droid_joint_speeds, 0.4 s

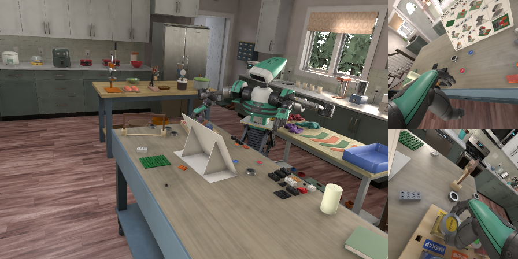R joints 67 64 -60 116 46 -99 86, 489 -311 101, 0 2 -100, 72 -69 -1, 51, tips 14 14 124, 25 80 125, 6 80 125, -10 43 56, -22 41 51. L joints 94 79 -73 126 74 -79 47, 441 272 193, -1 0 -100, -100 0 1, 65, tips 15 -7 124, 24 -86 126, 6 -87 125, -10 -41 66, -21 -39 60. Torso joints 329. Base. Camera 2204 705 770, -80 -49 -34, -54 84 8

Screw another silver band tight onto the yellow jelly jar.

[0.46, -0.32, -0.50, -0.37, 0.22, -0.57, 1.06, 0.62, 0.004, -0.001, 0.000, 0.000, 0.000, 0.000, 0.000, 0.000, 0.000, 0.000, 0.000, 0.000, 0.000, 0.000, 0.000, 0.00, 0.01, 0.00, 0.00, 0.00, 0.00, 0.00, 0.32, 0.000, 0.000, 0.000, 0.000, 0.000, 0.000, 0.000, 0.000, 0.000, 0.000, 0.000, 0.000, 0.000, 0.000, 0.000, 0.000, 0.000, 0.000, 0.000]
